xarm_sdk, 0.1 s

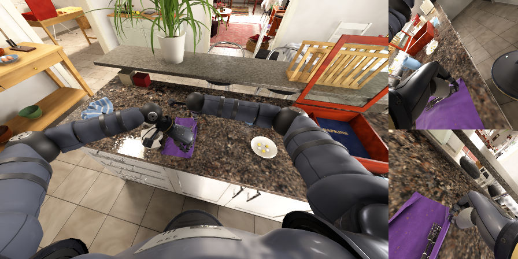R 600 -64 42, 1 -1 -100, 96 -26 1, 0, tips 15 39 124, 17 53 124, 7 45 62, -11 43 56, -22 42 51. L 411 3 42, -1 -3 -100, 26 96 -3, 0, tips 14 -39 125, 17 -51 126, 6 -45 63, -10 -43 56, -22 -42 51. Base. Head -6 52. Camera 125 -8 546, 62 -6 -78, -10 -100 0
right.set_servo_cartesian([600.0, -63.7, 42.2, 179.3, 0.3, 74.7])
right.set_gripper_position(0)
right.move_thumb(14.6, 38.9, 123.5)
right.move_index(16.5, 53.2, 124.5)
right.move_middle(6.7, 44.9, 62.5)
right.move_ring(-10.5, 43.4, 56.0)
right.move_little(-22.0, 42.0, 51.1)
left.set_servo_cartesian([411.3, 3.1, 42.1, -178.1, -0.2, 164.8])
left.set_gripper_position(0)
left.move_thumb(13.9, -38.5, 125.1)
left.move_index(17.2, -51.2, 125.6)
left.move_middle(6.3, -44.6, 62.7)
left.move_ring(-9.7, -42.9, 55.6)
left.move_little(-21.9, -41.6, 50.5)
base.move(0.0, 0.0, 0.0)
head.move(-5.7, 51.7)

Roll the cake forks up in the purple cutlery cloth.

right.set_servo_cartesian([601.6, -59.8, 40.0, 179.3, 0.4, 74.7])
right.move_thumb(17.9, 64.3, 112.2)
right.move_index(21.3, 29.9, 112.3)
right.move_middle(6.6, 44.2, 63.2)
right.move_ring(-10.9, 42.8, 56.2)
right.move_little(-21.4, 41.5, 51.0)
left.set_servo_cartesian([411.7, 5.7, 39.9, -176.6, 0.1, 164.8])
left.move_thumb(18.7, -69.8, 110.4)
left.move_index(22.0, -21.4, 109.8)
left.move_middle(6.2, -44.6, 62.6)
left.move_ring(-10.3, -43.2, 56.3)
left.move_little(-21.6, -41.7, 50.4)
